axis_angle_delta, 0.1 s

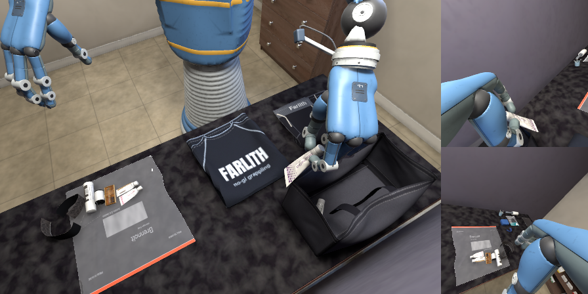R 787 -122 406, 0 0 -100, 100 0 0, 154, tips 26 -17 196, 37 167 199, 7 168 200, -22 168 194. L 806 588 317, 16 -18 -97, -93 -37 -9, 6, tips 30 -52 176, 32 -96 179, 11 -72 101, -19 -69 90. Camera 1179 502 854, -52 -22 -83, -31 95 -6

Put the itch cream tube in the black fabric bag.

right position: 0.0 0.0 0.0
left position: -2.5 6.4 0.1; rotation: 0.52 0.20 -0.83 5.4; gripper: 0.0; thumb: 0.0 -0.9 -0.4; index: 0.1 0.8 -0.4; middle: 0.0 0.1 0.1; ring: 0.0 0.0 0.0
